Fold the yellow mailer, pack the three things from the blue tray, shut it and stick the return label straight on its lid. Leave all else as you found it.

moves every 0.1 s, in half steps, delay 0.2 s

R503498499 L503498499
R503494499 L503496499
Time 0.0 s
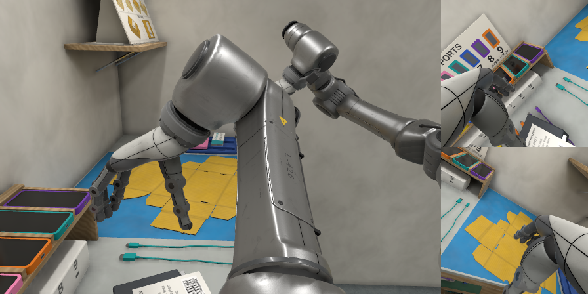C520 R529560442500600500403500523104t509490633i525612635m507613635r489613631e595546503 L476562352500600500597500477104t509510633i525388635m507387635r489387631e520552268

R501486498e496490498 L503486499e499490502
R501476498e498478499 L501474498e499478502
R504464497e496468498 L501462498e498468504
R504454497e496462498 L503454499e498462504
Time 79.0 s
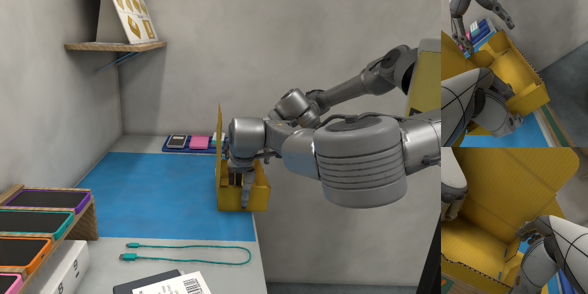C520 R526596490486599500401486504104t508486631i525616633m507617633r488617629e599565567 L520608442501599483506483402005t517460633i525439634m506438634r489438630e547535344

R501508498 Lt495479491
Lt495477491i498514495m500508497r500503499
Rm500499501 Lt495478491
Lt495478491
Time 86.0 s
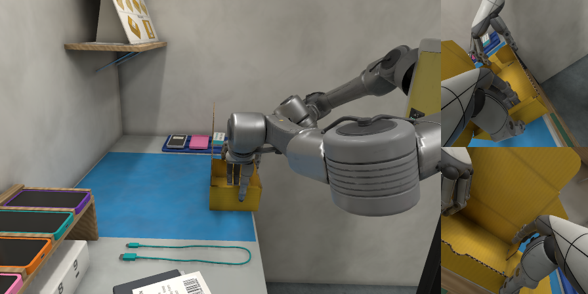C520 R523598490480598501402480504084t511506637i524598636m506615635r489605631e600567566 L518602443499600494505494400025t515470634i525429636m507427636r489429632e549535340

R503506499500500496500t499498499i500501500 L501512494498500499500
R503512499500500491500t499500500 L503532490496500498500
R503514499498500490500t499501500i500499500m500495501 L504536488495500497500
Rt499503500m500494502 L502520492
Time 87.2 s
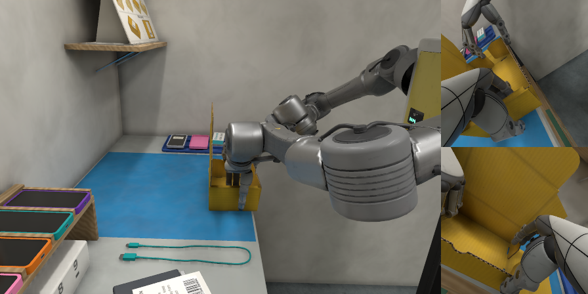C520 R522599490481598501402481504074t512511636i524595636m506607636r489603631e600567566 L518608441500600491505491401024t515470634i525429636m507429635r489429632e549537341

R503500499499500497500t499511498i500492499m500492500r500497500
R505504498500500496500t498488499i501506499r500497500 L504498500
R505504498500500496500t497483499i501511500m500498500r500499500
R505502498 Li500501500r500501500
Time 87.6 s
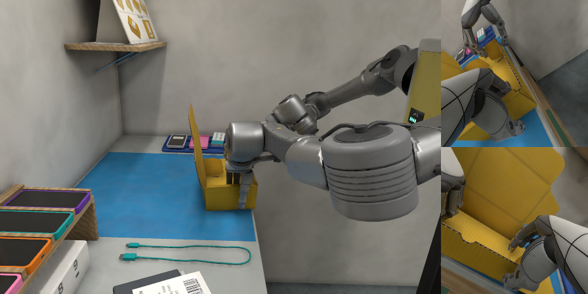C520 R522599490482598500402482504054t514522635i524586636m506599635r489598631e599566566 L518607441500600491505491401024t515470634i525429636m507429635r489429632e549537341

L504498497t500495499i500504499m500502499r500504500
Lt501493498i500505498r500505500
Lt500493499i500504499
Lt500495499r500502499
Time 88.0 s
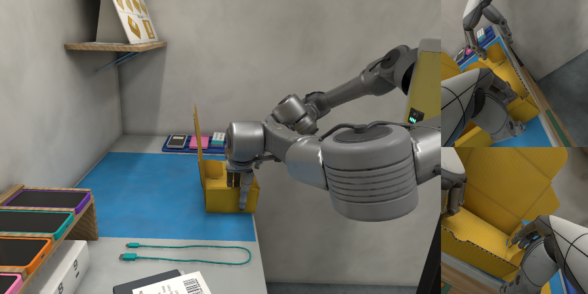C520 R523599490484599500401484504075t511506634i525596636m506597635r489597631e599566566 L519607441500600491505491401025t515470634i525429636m507429635r489431632e549537340

Lt500496499r500503499
R502498501 Lt500497499m500501500
Lt499499500r500501499
Lt499500500i500501500r500501499
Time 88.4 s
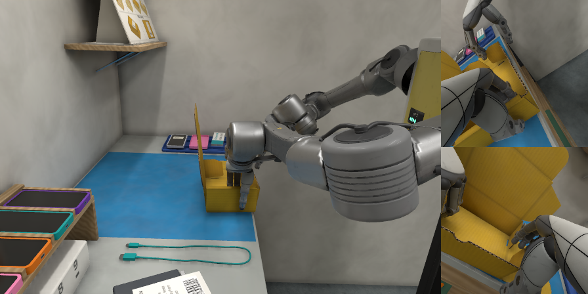C520 R523599490484599500401484504075t511505634i525597636m506597635r489597631e599566566 L519607441500600491505491401020t516467634i525431635m507431634r489433632e549537340

Lt499500500i499500500
Lm500499501r500499500
hold
Lt499500500
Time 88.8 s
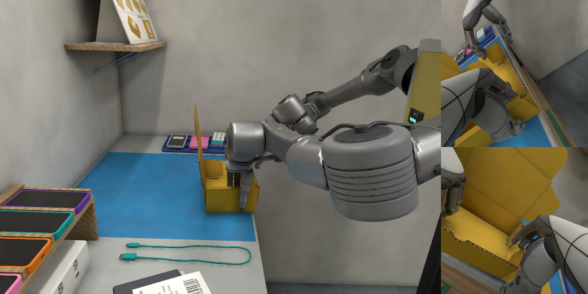C520 R523599490484599500401484504075t511505634i525597636m506597635r489597631e600566566 L519607441500600491505491401021t515469634i525431635m507431635r489433631e549537340

Li501500500
L497498496t500496500i500501500m500501500
L474498489500498500500t501486496i500506498m500504498r500502500
L457498482t502476492i499512496m499507497r500503499
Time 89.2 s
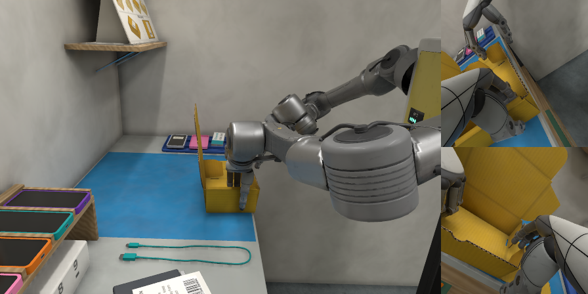C520 R523599490484599500401484504075t511505634i525597636m506597635r489597631e600566566 L519607441500600491505491401023t515470634i525431635m507430635r489432631e549537340

L471498487t502473490i498515495m499508497r500505498
L491498495t501480492m500507497r500507498
Rm500499500 L501498498t500482493i498513496m500508497r500506498
Lt500482493i499513496
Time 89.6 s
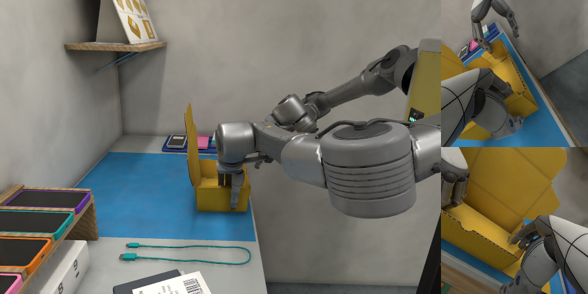C520 R523599490484599500401484504076t511505634i525597636m506597635r489597631e600566566 L512607439501600491506491401009t517460632i525435634m506434634r489433631e549537341

Lt500481493r500505498
L501500498t500480492i498513495m500508498
L501506498494498499500t500479492i498514495
L502512501488500501500t499479492
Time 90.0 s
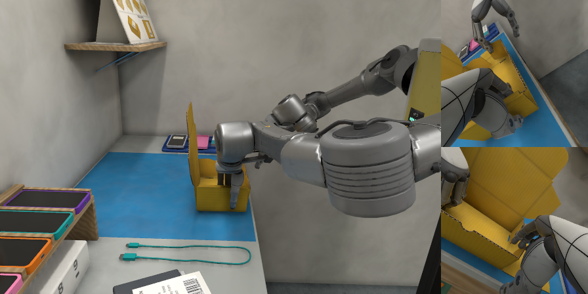C520 R523599490484599500401484504076t511505634i525597636m506597636r489597631e600566566 L512607439501600491506491401008t517460632i525437634m506435634r489435630e549536341

L504514502484500501500t499478491m499508497
Rm500499499 L504516502482500500500t499477491r500503499
L502520501481500497500t499477491
L502522501481500497500t499476490i498511496m500505498
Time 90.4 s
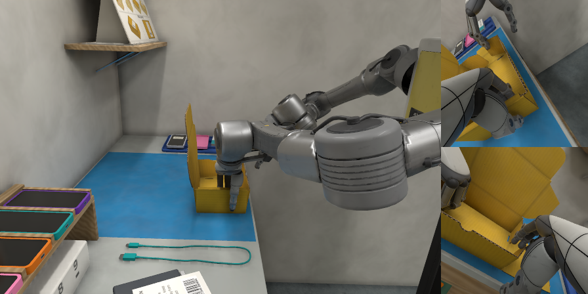C520 R523599490484599500401484504076t511505634i525597636m506597636r489597631e600566566 L512609439501599484506484401007t517461633i525438634m507437634r489437630e547535345

Lt502475490i498512496r500500501
Rm500499500 L502518496496500500500t503474489i498511496m500504499
Rr500500501 L503518495t503473489
Rm500499501 Lt503473489r500501500
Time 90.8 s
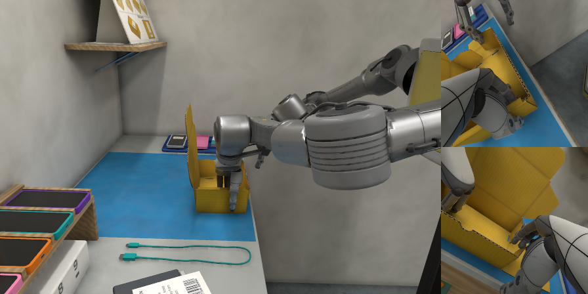C520 R523599490484599500401484504076t511505634i525597636m507597635r489597631e599566566 L512609440502596473506473404006t517462633i524441633m506440633r489439629e545533351

Lt503473489r500502500
Lt503473489
R501496498t500499500i500502500m500501500r500502500 Lt503473489
R504484500500498500500t499495500i500505500m500506500r500507499 Lt503473489r500502499
R504472500t499492500i500508500m500510500r500511499 Lt503473489
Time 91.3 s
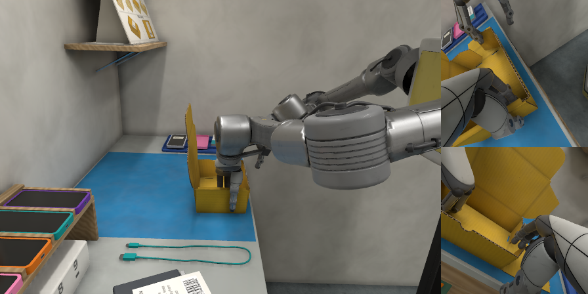C520 R523599490484599500401484504075t511505634i525597636m507596636r489597632e599566566 L512609440501596473506473404006t516463633i524442633m506440633r489439630e545533351

R498466499t498490500i499510500m500512500r500511499 Lt503473489
R489466494501498498500t498490500m500511500r500509500 Lt503473489
R480468492500498496500t499490498i500510497m500510498r500509498 Lt503473489
R473474491500500496500t499490496i500510496m500509496r500509496 Lt503473489
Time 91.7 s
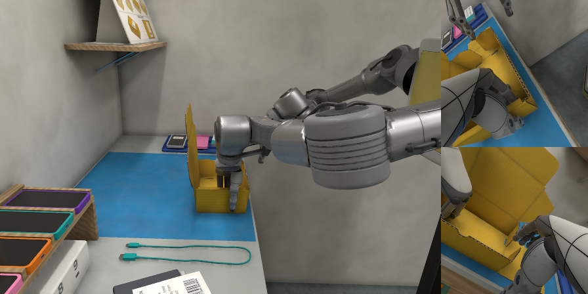C520 R523593491484599500401484503097t509495634i525608636m507608636r488609631e598564567 L512609440501596473506473404005t516463633i524442633m506440633r489440630e545533351

R472484492500502496500t499491495i500511495m500508495r500509496 Lt503473489r500501500
R474490493500500496500 Lt503473489
R474496493i500503498e478488491 Lt503473489
R473500495 Lt503473489r500502500
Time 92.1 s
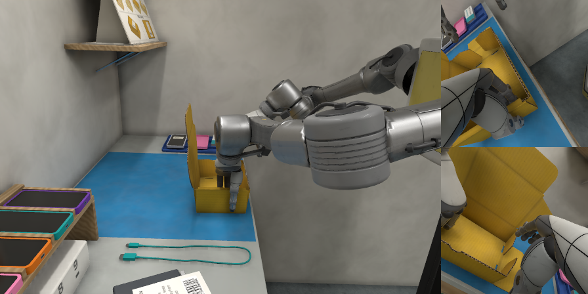C520 R518589489488599500401488503104t508483629i525620631m507620631r488621627e592561565 L512609440501596473506473404005t516463633i524442633m506440633r489440630e545533351

R477508497501500503500 Lt503473489
R481514497500500504500 Lt503473489r500502499
R486518497500500504500 Lt503473489r500503499
R488520498500500504500 Lt503473489
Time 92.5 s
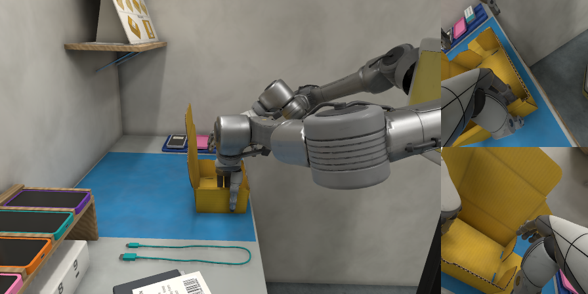C520 R513590488488599500401488502104t508481628i525621630m507621630r488622627e589560563 L512609440501596473506473404005t516463633i524442633m506440633r489440631e545533351

R490520497500500504500 Lt503473489r500502499
R494520499 Lt503473489
R498518499 Lt503473489
R501514498 Lt503473489
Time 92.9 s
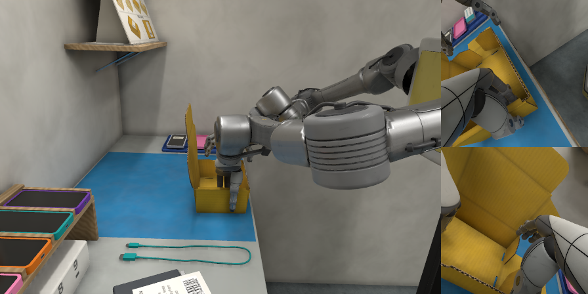C520 R510594488485599500401485502104t508481628i525621630m507621630r488622627e589563562 L512609440501596473506473404005t516463633i524442633m506440633r489440630e545533351

Lt503473489
Lt503473489
Lt503473489
Lt503473489
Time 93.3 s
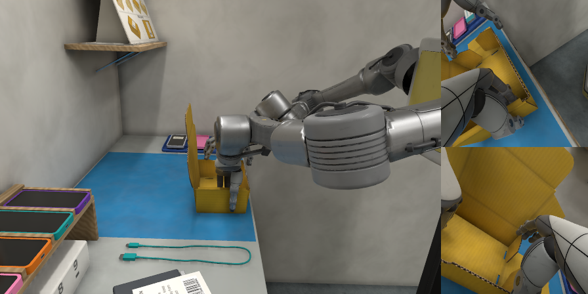C520 R510597488485599500401485502104t508481628i525621630m507621630r488622627e590564562 L512609440501596473506473404005t516463633i523442633m506440633r489440630e545533351

Lt503473489
Lt503473489
R498500499 Lt503473489
Lt503473489
Lt503473489
Lt503473489
Lt503473489
Lt502475490i499509496
R499500497 L504510493502502501500t501487496i500504499m500501500r500501500
R496502498 L504500493504506500500t500501500i500500501m500500501r500499500
R497504496 L504496493504506500500i499500500m500499500
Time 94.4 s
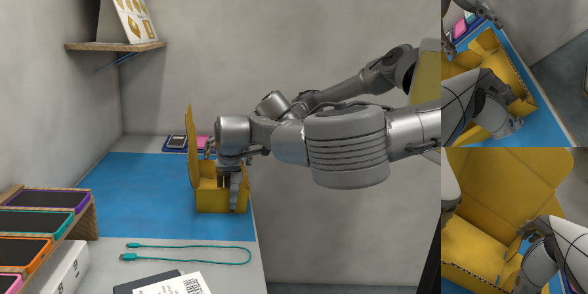C520 R510597488485599500401485502104t508481628i525621630m507621630r488622627e590564561 L512609440501596473505473404005t516463633i524442633m506440633r489440630e545533351

R500506496 L505498496i499501499m500500499
R504504497 Li500501499
hold
R503502499500500500500 Lt500497500i501495502m500496503r500496501
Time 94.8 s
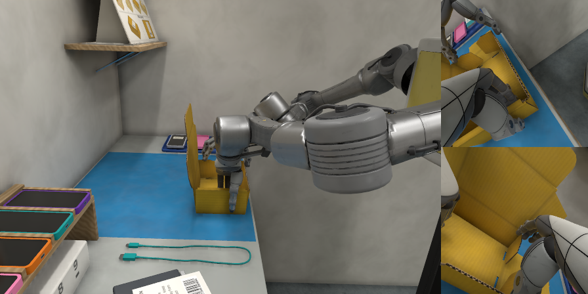C520 R509598488484599500401484502104t508481628i525621630m507622630r488622627e590565561 L512609439500597475503475403011t516467634i523440634m506439633r489439630e545533349

Lt501493499i501498501m500497502r500500501
Rm499498501 Lt501491498i500501500m500499501
Lt501493498
Lt501495499i500502500
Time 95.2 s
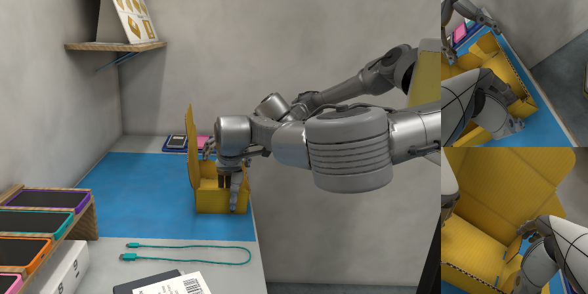C520 R509598488484599500401484502104t508481628i525621630m507622630r488622627e591565561 L512609439500597475503475403013t516466634i525437635m507436635r489437631e545533349

Lt500496499i500501500
Rm500497501 Lt500498500i500500499m500500501
R501496498 Li500499500
R501492498 Lt500498500m500499500
R502492496m501497501 Lm500499500
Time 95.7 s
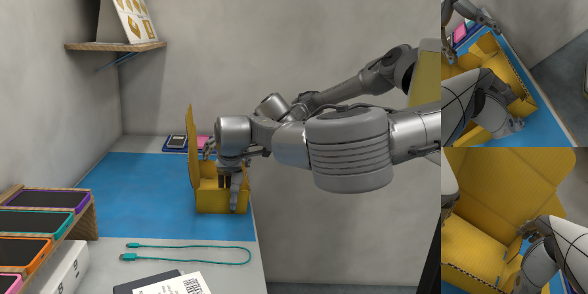C520 R509598488484599500401484502104t508481628i525621630m506623630r488622627e591565561 L512609439500597475503475403012t516465634i524437635m507436635r489438632e545533349

R502496492m501500500 Lt500498499
R502504492m500501500 Li500499500
R502508496
R503508499m500501500
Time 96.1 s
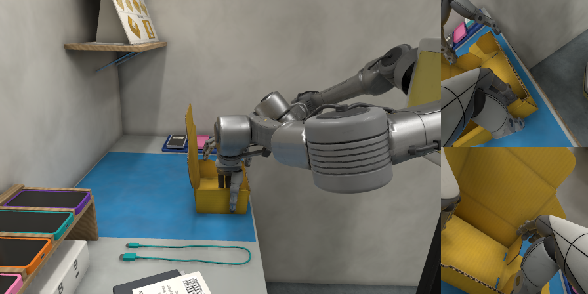C520 R509597487484599500401484502104t508481628i525621630m507620631r488622627e590565561 L512609439500597475503475403014t516466634i525436635m507435635r489438632e545533349

Lt500497500i500501500
Lt500496500m500501500
Lt500496499
hold
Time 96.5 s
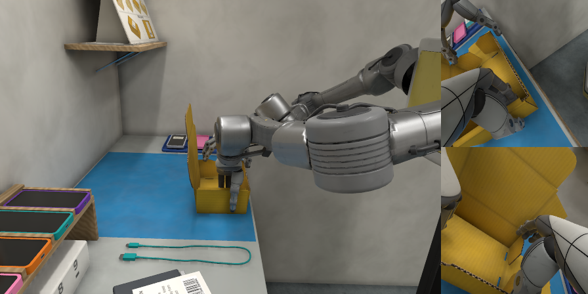C520 R509598487483599500401483502104t508481628i525621630m506622630r488622627e590566560 L512609439500597475503475403014t516465634i525436635m507435635r488438632e545533349

Lt500498499
hold
Rt500502501i500497501m500497501r500496502
Rt501505503i500494503m500494503r500493503
Rt501508505i500491505m500490505r500494503 Lt500499500m500499500
Ri500497502m500497501
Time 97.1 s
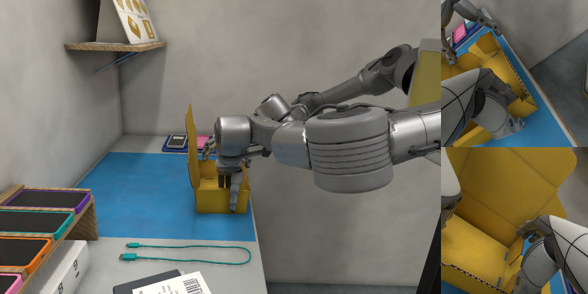C520 R509598487483599500401483503104t508482628i525621630m506622630r488621627e590566560 L512609439500597475503475403013t516465634i525436635m507436635r488438632e545533349

Rt500508501i500497500m500495501r500497502
Rt500520503i500493501m500491501r500498501
Rt500513502i500496501m500492502 L501498498503500499500
Rt499513503i500493503m500488504r500498500 L504496497504500500500i500499500
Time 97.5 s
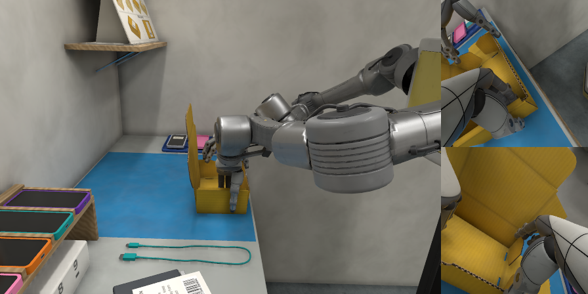C520 R509598487483599500401483502104t508487632i525614634m506622631r488615631e590566560 L512609439500597475503475403014t516466634i525436635m507435635r488438632e545533349

Rt499513503r500496500 L504494497509500500500
Rt499514503i500495502m500489504 L502492496513500500500
R501506498t499514502i500496501m500490503 L502490496516500499500
Rt499516502i500493502m500487503r500497500 L502492496
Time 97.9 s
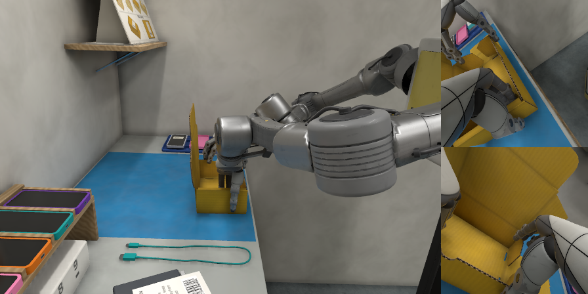C520 R509598487483598501402483502100t510496634i525606636m506619632r488611631e590566560 L513608439500598479502479402014t516466635i525435635m507435635r488438632e546534347

Rt499513502i500495501r500495500
Rt499507501i500499500m500490502r500496500
Rt498502500i500503499
Rt499501500i500507498
